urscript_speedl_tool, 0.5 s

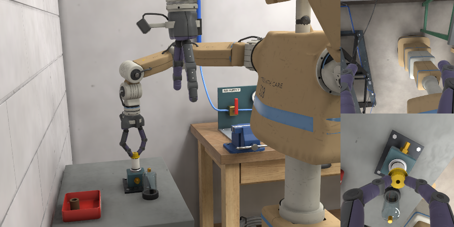R -152 463 1489, 0 100 0, 83 0 56, 17, tips 0 -16 145, 0 18 146. L 24 123 802, 0 100 0, -18 0 98, 126, tips 0 75 146, 0 -74 147. Base. Camera 1457, -1 21 98, 100 4 0

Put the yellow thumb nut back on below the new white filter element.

speedl(in_tool([0.000, 0.001, 0.000, -0.01, 0.00, 2.04]), a=5) # right
rq_move(251) # right
set_thumb([0.000, 0.000, 0.000]) # right
set_index([0.000, 0.000, 0.000]) # right
speedl(in_tool([0.000, 0.000, 0.000, 0.00, 0.00, 0.00]), a=5) # left
rq_move(0) # left
set_thumb([0.000, 0.000, 0.000]) # left
set_index([0.000, 0.000, 0.000]) # left
set_base([0.000, 0.000, 0.000])
